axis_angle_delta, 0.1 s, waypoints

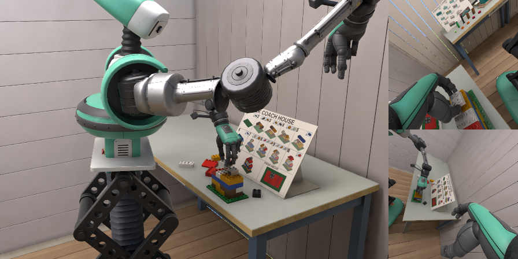R 524 -308 1287, 0 1 -100, 27 96 1, 77, tips 15 1 124, 24 93 125, 6 92 125, -10 40 66, -22 39 59. L 349 74 904, 0 0 -100, -27 96 0, 25, tips 15 -26 124, 23 -66 125, 6 -67 125, -10 -43 56, -22 -42 51. Base. Camera -20 -1161 1426, 19 94 -30, 98 -20 -1

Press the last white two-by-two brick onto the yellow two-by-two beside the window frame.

right position: 0.0 0.0 0.0; rotation: -0.43 0.66 0.62 0.2; gripper: 7.7; thumb: 0.0 0.0 0.0; index: 0.0 0.1 0.0; middle: 0.0 0.0 0.0; ring: 0.0 0.0 0.0; little: 0.1 0.0 -0.1
left position: 0.3 0.4 -2.2; rotation: -0.02 0.20 -0.98 0.9; gripper: 1.1; thumb: 0.4 -3.3 -1.3; index: -0.2 1.8 -0.6; middle: 0.0 1.5 -0.6; ring: 0.0 0.0 0.0; little: 0.1 0.1 0.1
base: 0.0 0.0 0.0
